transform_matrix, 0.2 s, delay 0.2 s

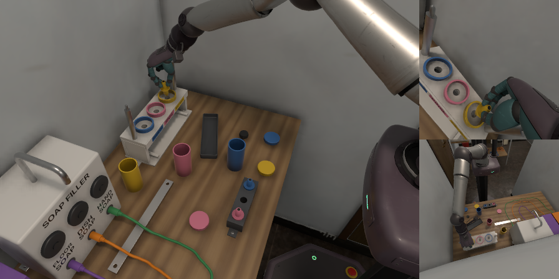R 752 -219 168, -1 -11 -99, 96 27 -4, 8, tips 15 34 124, 24 57 126, 6 57 125, -10 42 56, -22 42 51. Base. Camera 309 440 735, 27 -63 -73, -92 -39 0
matrix: -0.273 0.962 -0.006 0.752 0.957 0.271 -0.108 -0.219 -0.102 -0.035 -0.994 0.168; gripper: 0.008; thumb: 0.015 0.034 0.124; index: 0.024 0.057 0.126; middle: 0.006 0.057 0.125; ring: -0.010 0.042 0.056; little: -0.022 0.042 0.051
base: 0.000 0.000 0.000

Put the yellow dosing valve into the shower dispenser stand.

matrix: -0.273 0.962 -0.005 0.753 0.957 0.271 -0.108 -0.222 -0.103 -0.034 -0.994 0.141; gripper: 0.000; thumb: 0.016 0.044 0.121; index: 0.023 0.051 0.123; middle: 0.006 0.052 0.123; ring: -0.010 0.042 0.057
